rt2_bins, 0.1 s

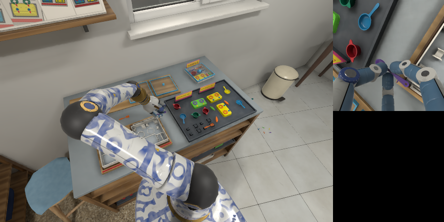R 496 -90 76, -9 -49 -87, 9 86 -50, 6, tips 0 -10 146, 10 5 146, -10 5 146. Base. Camera 7 118 781, 55 -27 -79, -44 -90 0

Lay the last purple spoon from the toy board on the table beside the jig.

0 144 141 128 128 128 128 250 128 128 128 128 128 128 128 128 128 128 128 128
